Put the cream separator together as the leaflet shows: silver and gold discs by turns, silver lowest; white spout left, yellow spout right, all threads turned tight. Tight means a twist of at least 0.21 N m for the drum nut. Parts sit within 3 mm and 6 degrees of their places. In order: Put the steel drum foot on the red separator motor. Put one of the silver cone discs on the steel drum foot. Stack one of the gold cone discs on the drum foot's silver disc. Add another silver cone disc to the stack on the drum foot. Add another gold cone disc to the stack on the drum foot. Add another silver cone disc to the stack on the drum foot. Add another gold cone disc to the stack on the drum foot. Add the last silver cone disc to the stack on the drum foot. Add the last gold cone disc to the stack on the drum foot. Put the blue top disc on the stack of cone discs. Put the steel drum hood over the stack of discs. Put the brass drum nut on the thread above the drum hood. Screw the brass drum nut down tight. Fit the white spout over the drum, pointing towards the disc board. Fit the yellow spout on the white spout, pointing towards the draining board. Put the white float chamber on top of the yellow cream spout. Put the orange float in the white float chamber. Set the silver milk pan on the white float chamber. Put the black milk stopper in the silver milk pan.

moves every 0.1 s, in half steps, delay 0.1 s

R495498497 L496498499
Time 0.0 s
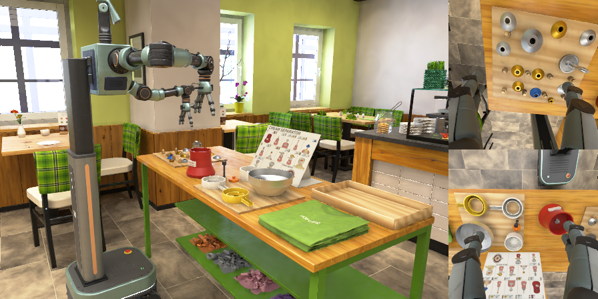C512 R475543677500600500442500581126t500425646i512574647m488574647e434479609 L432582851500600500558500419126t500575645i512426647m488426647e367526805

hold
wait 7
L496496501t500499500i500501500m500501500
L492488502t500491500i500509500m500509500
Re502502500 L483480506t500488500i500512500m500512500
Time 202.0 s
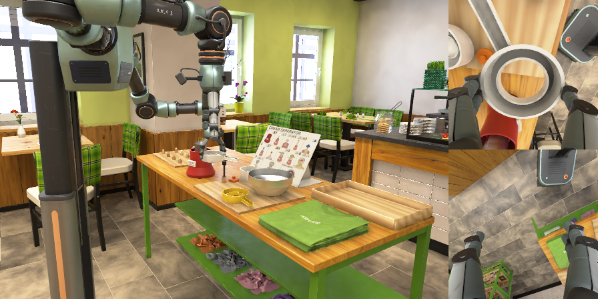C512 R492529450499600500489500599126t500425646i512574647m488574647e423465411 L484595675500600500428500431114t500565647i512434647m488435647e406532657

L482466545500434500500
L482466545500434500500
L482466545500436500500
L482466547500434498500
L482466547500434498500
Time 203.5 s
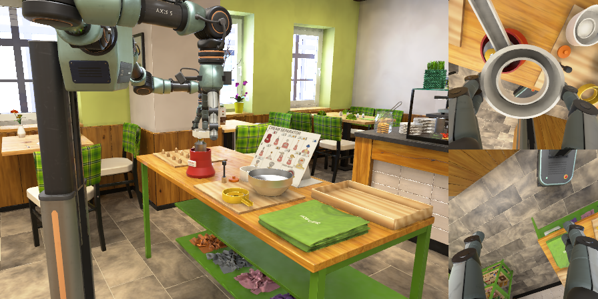C512 R492529450499600500489500599126t500425646i512574647m488574647e423465411 L471572712500600500583500444114t500565647i512434647m488435647e399506679

L479494552502436500500
L479500550502436500500
L481510541500434500500
L487520532500436500500t500478502m500520503
L492538518502442500500
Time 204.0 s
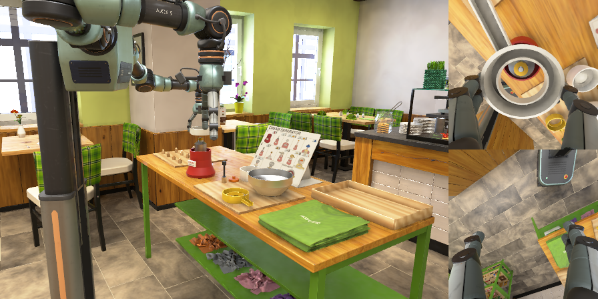C512 R492529450499600500489500599126t500425646i512574647m488574647e423465411 L466573724500600499600500500114t500565647i512434647m488435647e402506679

L494554510502450500500
L495568503500470500500
L498574500500488500500
L498560499
L498536499
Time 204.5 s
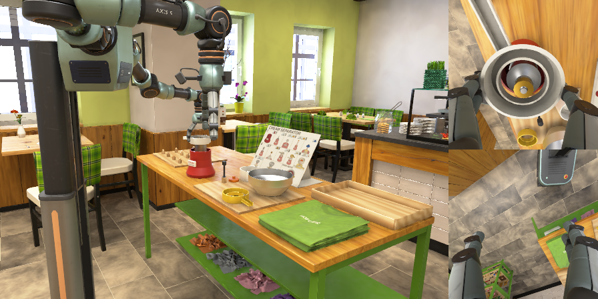C512 R492529450499600500489500599126t500425646i512574647m488574647e423465411 L465590726500600499595500531113t500565646i512435647m488435647e409513673

L498514500
L498504499
hold
hold
hold
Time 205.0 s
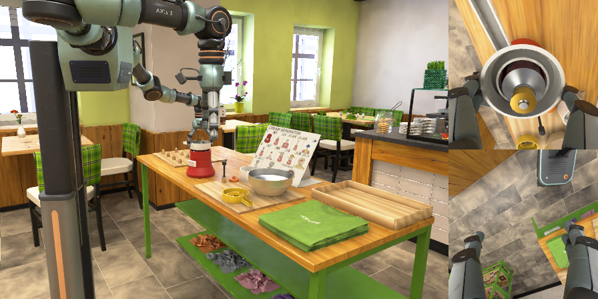C512 R492529450499600500489500599126t500425646i512574647m488574647e423465411 L465593726500600500595500530113t500565646i512435647m488435647e410514673

hold
hold
L500496498
L499496496
hold
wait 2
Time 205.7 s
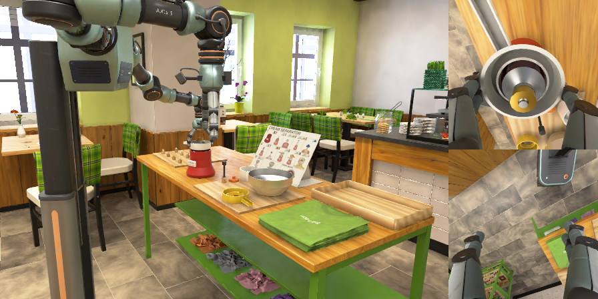C512 R492529450499600500489500599126t500425646i512574647m488574647e423465411 L466593726500600500595500530113t500565646i512435647m488435647e410514673

L499506496
L501512496502498500500
L501516496
L499512496
L497508497
hold
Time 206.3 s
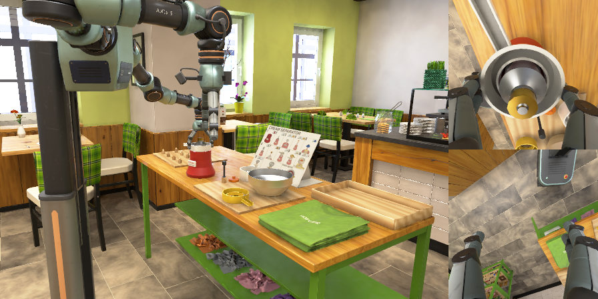C512 R492529450499600500489500599126t500425646i512574647m488574647e423465411 L466596725500600501595500531113t500565646i512435647m488435647e411515671

hold
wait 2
Lt500484503i500516503m500515503
L498498500500498500500t500495501i500505501m500505501
L498496500t500501500i500499500m500499500
L498490499500502500500t500502500i500498500m500498500
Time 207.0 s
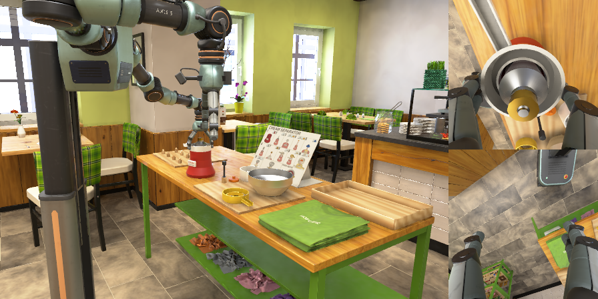C512 R492529450499600500489500599126t500425646i512574647m488574647e423465411 L466597725500600500595500532116t500567646i512434647m488434647e412515671

L498480499t500502500i500497500m500497500
L498468500t500503500i500496500m500496500
L498446500t500506500i500495500m500495500
L497422497500504500500i500496500m500496500
L504414483500520500500
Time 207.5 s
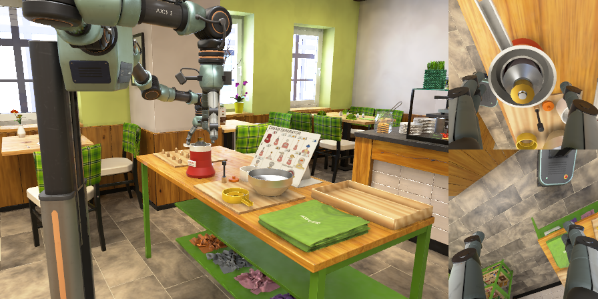C512 R492529450499600500489500599126t500425646i512574647m488574647e423465411 L466585725500600501596500530126t500574646i512427647m488427647e406512675

L512422464498540500500t500501500
L524448437498552500500
L535482412498554500500
L542510398498554500500
L542520400500554500500
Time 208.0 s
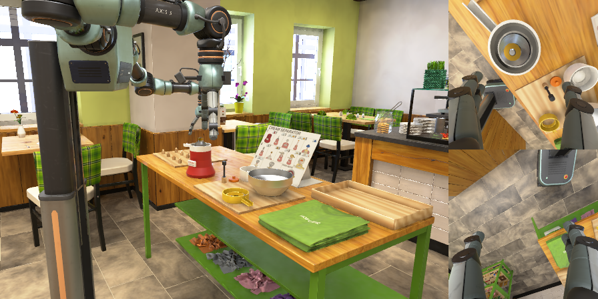C512 R492529450499600500489500599126t500425646i512574647m488574647e423465411 L473576708500600501599501487126t500575646i512426647m488426647e401511676

L541528402500554500500
L537534405498554499500
L537538405498554499500
L538536407500552500500
L538536407500552500500
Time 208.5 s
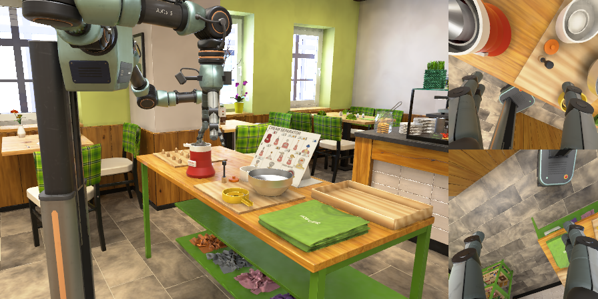C512 R492529450499600500489500599126t500425646i512574647m488574647e423465411 L484585683500600501581500442126t500575646i512426647m488426647e407527663

L539538405500554500500
L540538407500554500500
L539536405500554500500
L536536407500552500500
L536538407500552500500
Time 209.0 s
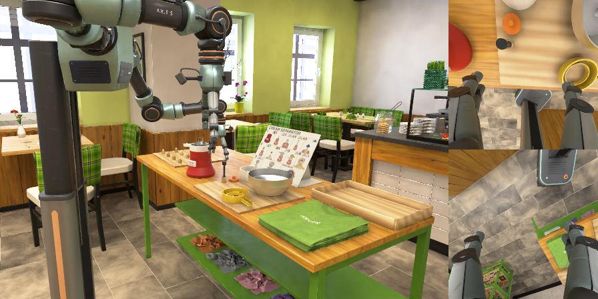C512 R492529450499600500489500599126t500425646i512574647m488574647e423465411 L495595658500600500545501410126t500575646i512426647m488426647e417538642

L540538407500554500500
L539538405500554500500
L540536407500552498500
L538538407500554498500
L536536409500552500500
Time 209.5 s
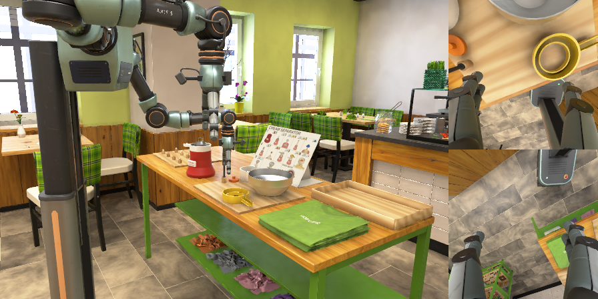C512 R492530450499600500489500599126t500425646i512574647m488574647e423465411 L507606631500600500492500400126t500575646i512426647m488426647e427541621

L535540412500552500500
L529550430500552500500
L520558452500548498500
L509552477498534499500
L501534496498516499500
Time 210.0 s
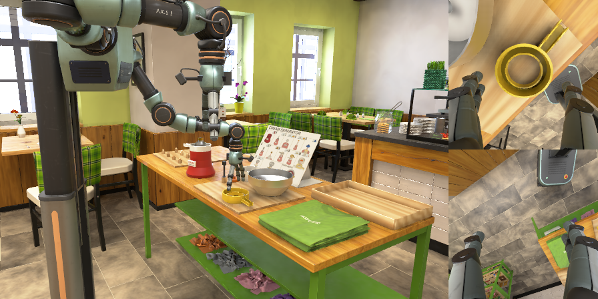C512 R492530450499600500489500599126t500425646i512574647m488574647e423465411 L513619617500600500456500410126t500575646i512426647m488426647e436538610

L497516503
hold
hold
hold
hold
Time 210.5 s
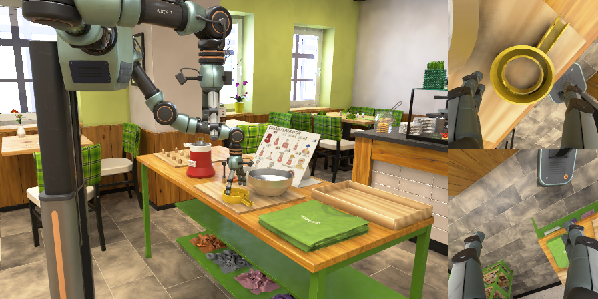C512 R492529450499600500489500599126t500425646i512574647m488574647e423465411 L512621617500600500454500411126t500575646i512426647m488426647e437537611

hold
hold
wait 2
L499498502
L499500504
hold
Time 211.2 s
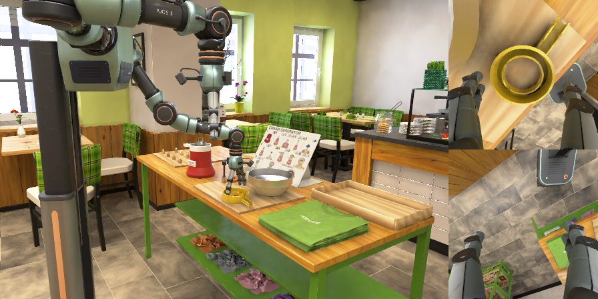C512 R492530450499600500489500599126t500425646i512574647m488574647e423465411 L513621617500600500454500411126t500575646i512426647m488426647e437537611

hold
hold
L497504503
L497512503
L497524503
L499532502
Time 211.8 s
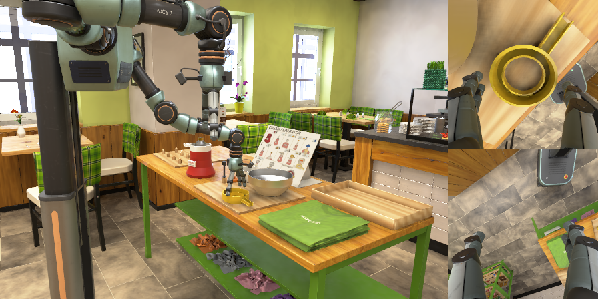C512 R492530450499600500489500599126t500425646i512574647m488574647e423465411 L513624618500600500454500411126t500575646i512426647m488426647e438536611

L497530503
L499518502
hold
hold
hold
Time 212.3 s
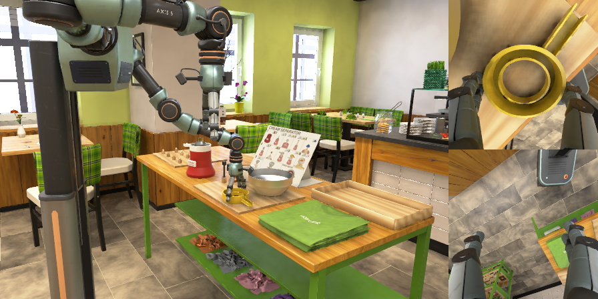C512 R492530450499600500489500599126t500425646i512574647m488574647e423465411 L513629618500600500454500411126t500575646i512426647m488426647e441534612

hold
L498502500t500492500i500508500m500508500
L498504500t500491501i500504501m500503501
Lt500492503i500506502m500506502
Lt500484503i500512503m500512502
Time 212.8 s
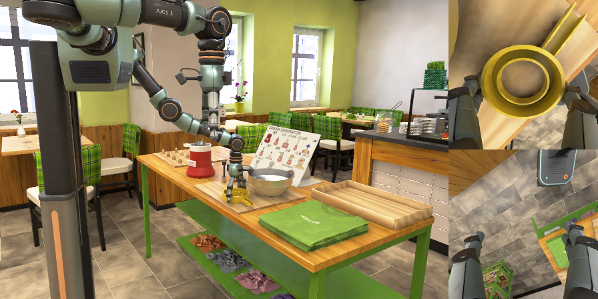C512 R492530450499600500489500599126t500425646i512574647m488574647e423465411 L513629618500600500454500411119t500568647i512431648m488431648e442534612

Lt500477503i500519503m500519503
L497498503m500516503
L497494503i500518503m500516503
L499490502
L497480503
L494468510502498500500
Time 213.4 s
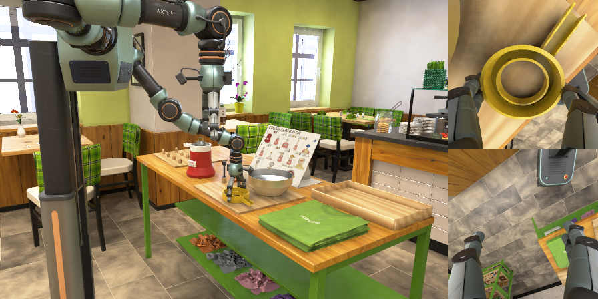C512 R492530450499600500489500599126t500425646i512574647m488574647e423465411 L513628618500600500454500411115t500565647i512433648m488434648e441535612

L483456533
L474446557500496500500
L465442578498494500500
L460444592498494500500
L457446596500496500500
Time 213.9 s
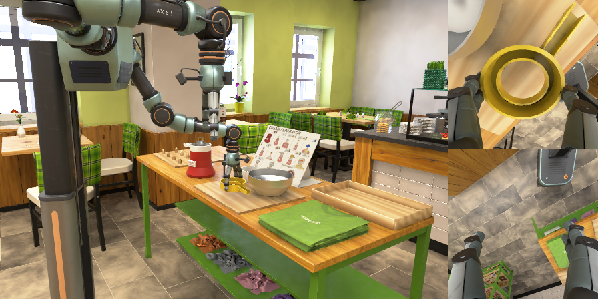C512 R492530450499600500489500599126t500425646i512574647m488574647e423465411 L507616631500600500458500409115t500565647i512433648m488434648e429541621

L458446594500496500500
L458446592500494500500
L458446592500494500500
L456444594500494502500
L457444596500494502500
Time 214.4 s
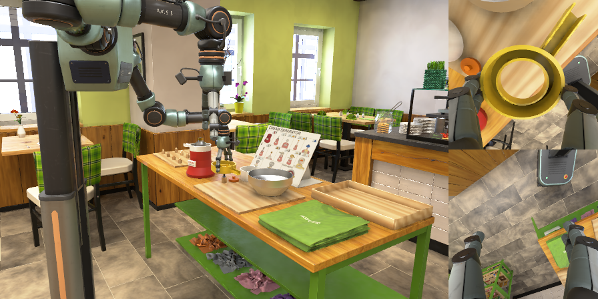C512 R492530450499600500489500599126t500425646i512574647m488574647e423465411 L497602655501600500462501408115t500565647i512433648m488434648e417539640

L456446594498494500500
L458446592498494500500
L458446592500494500500
L459444596500494500500
L458444594500496500500
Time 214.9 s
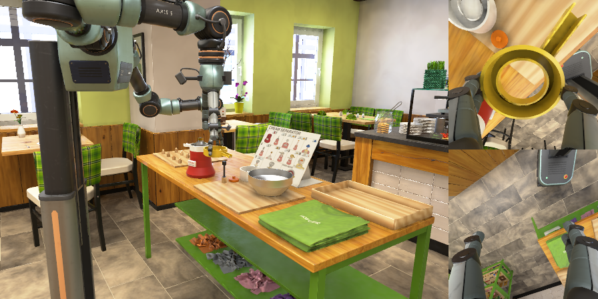C512 R492529450499600500489500599126t500425646i512574647m488574647e423465411 L486588679500600500467500406115t500565647i512433648m488434648e408528661

L456444594500496500500
L456446594500494500500
L456448594500494500500
L456456594500494500500
L453468599500494500500
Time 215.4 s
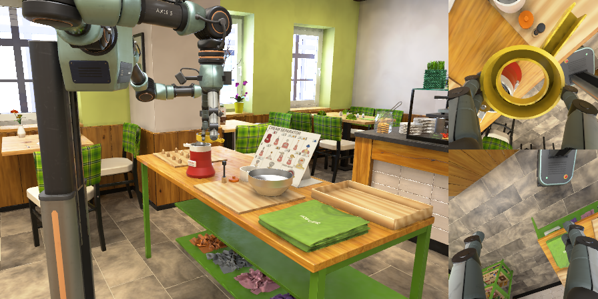C512 R492529450499600500489500599126t500425646i512574647m488574647e423465411 L475575704500600500471500404115t500565647i512433648m488434648e401511676

L453488599500494500500
L458510594502494500500
L471542562502496500500
L486566526
L495562505502498500500
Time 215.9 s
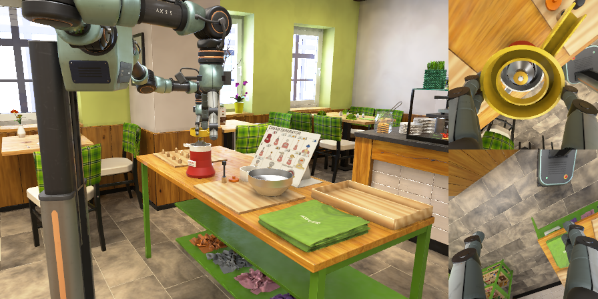C512 R492529450499600500489500599126t500425646i512574647m488574647e423465411 L466578726500600500476500403115t500565647i512433648m488434648e404509677

L500540500502498500500
L498516499
hold
hold
hold
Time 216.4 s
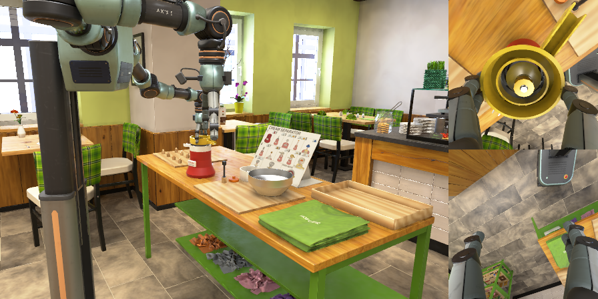C512 R492529450499600500489500599126t500425646i512574647m488574647e423465411 L466586726500600500477500403115t500565647i512433648m488434648e406511675

hold
hold
hold
hold
L499496496
L499496494
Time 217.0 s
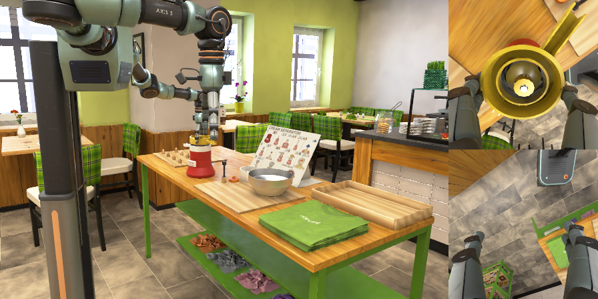C512 R492529450499600500489500599126t500425646i512574647m488574647e423465411 L466586726500600500477500403115t500565647i512433648m488434648e406511675

hold
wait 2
L498500499500502500500
L496502499500504498500
L495508497500504498500
L497514497
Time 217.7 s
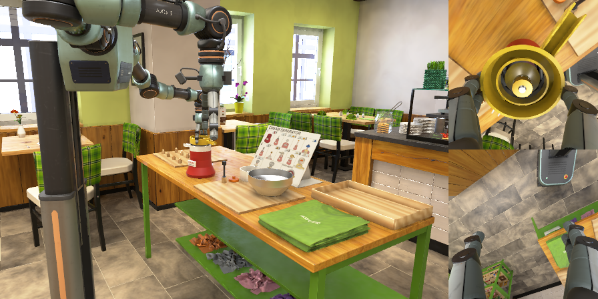C512 R492529450499600500489500599126t500425646i512574647m488574647e423465411 L466586725501600500475500403115t500565647i512433648m488434648e405512675

L498516499
L498510500
L498504499500502500500
hold
hold
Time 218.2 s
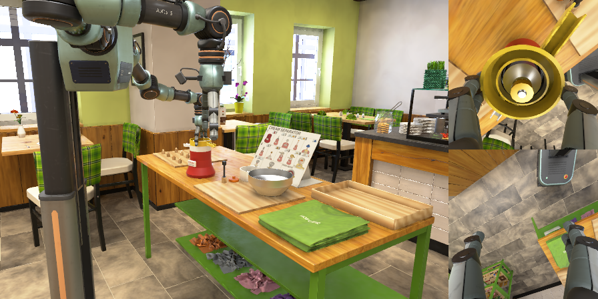C512 R492529450499600500489500599126t500425646i512574647m488574647e423465411 L466589725501600500474500404115t500565647i512433648m488434648e407513674

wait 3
L498500500
hold
hold
L498500500500498500500t500485503i500513503m500513503
L498500500500496500500t500495501i500504501m500504501
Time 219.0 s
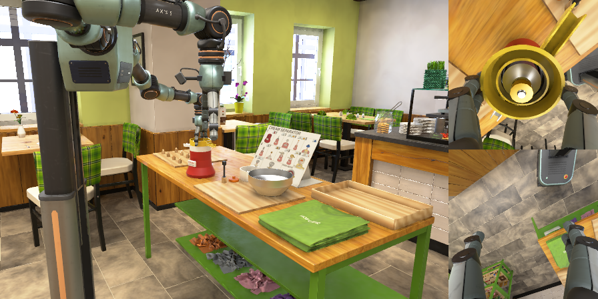C512 R492529450499600500489500599126t500425646i512574647m488574647e423465411 L466589725501600500474500403115t500566647i512433648m488434648e407513674

L498498499500498500500t500501500i500499500m500499500
L498494499500502500500t500502500i500498500m500498500
L498486499t500503501i500497501m500497501
L498476500t500503501
L498458499
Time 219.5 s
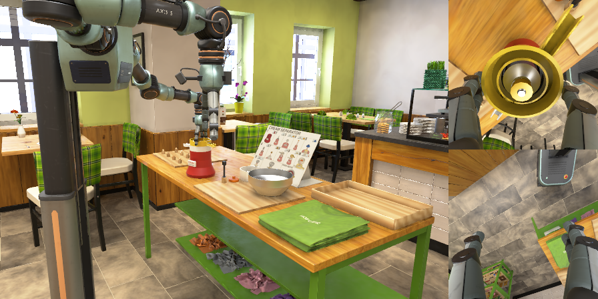C512 R492529450499600500489500599126t500425646i512574647m488574647e423465411 L466587725500600500474500403124t500570647i512428648m488429648e406512675

L495444497t500503499i500499499m500499499
L484444485t500503499i500498499m500498499
L477454472500500500500t500503499
L477468472t500502499m500498499
L485480479t500501499m500498499
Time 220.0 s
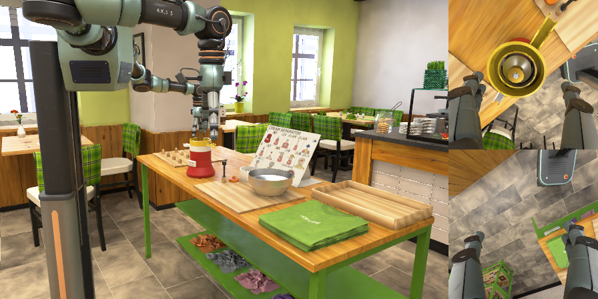C512 R492529450499600500489500599126t500425646i512574647m488574647e423465411 L462575721500600500474500403126t500574646i512427647m488427647e395502681

L491490488
hold
hold
hold
hold
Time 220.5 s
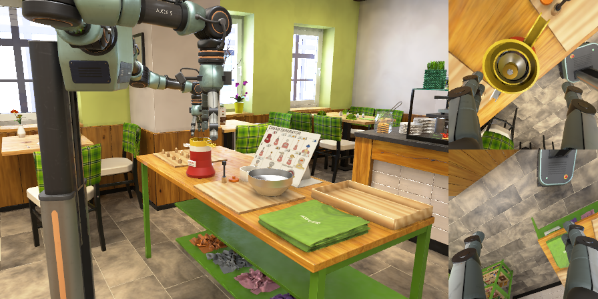C512 R492529450499600500489500599126t500425646i512574647m488574647e423465411 L462575720500600500474500403126t500575645i512427647m488426647e393500682

B506499499
B517497496
B529495493
L510500498500500502500 B541493490
B550491488
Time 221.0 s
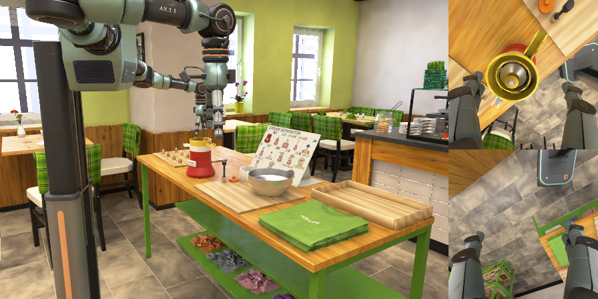C512 R499529448500600500491500600126t500425646i512574647m488574647e432465409 L474574718501600500472500404126t500575645i512427647m488426647e406500681

L512502497 B557490487
B560489486
B561489485
B559489486
B557490486
